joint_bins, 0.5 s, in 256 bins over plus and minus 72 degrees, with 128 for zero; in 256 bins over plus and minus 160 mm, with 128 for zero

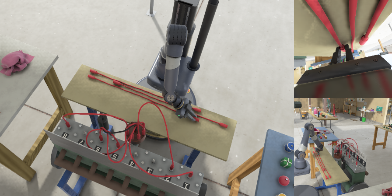R joints -19 28 119 79 47 44, 349 269 22, 1 76 -64, -100 1 0, 17. Torso joints 375. Base. Camera 1100 217 1419, -47 -15 -87, -37 93 4

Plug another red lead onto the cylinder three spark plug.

128 119 103 76 143 173 1 128 128 128 128
